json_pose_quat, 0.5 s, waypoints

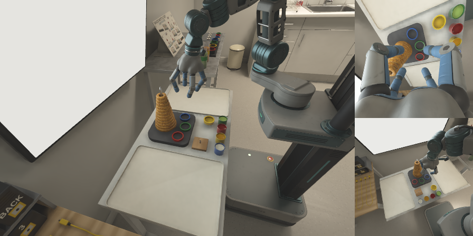R 512 112 238, 14 3 -99, -45 89 -3, 70, tips 0 -45 158, 45 0 157, 0 44 158, -44 0 158. Base. Camera 350 716 632, 25 -69 -67, -96 -29 -6
{"arm": {"position": [0.512, 0.112, 0.238], "rotation": [0.070, -0.232, 0.970, -0.001], "gripper": 0.070, "thumb": [0.000, -0.045, 0.158], "index": [0.045, 0.000, 0.157], "middle": [0.000, 0.044, 0.158], "ring": [-0.044, 0.000, 0.158]}, "base": [0.000, 0.000, 0.000]}

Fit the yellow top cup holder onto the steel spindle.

{"arm": {"position": [0.406, 0.069, 0.078], "rotation": [0.001, -0.404, 0.915, -0.001], "gripper": 0.075, "thumb": [0.000, -0.049, 0.158], "index": [0.048, 0.000, 0.157], "middle": [0.000, 0.047, 0.158], "ring": [-0.048, 0.000, 0.158]}}
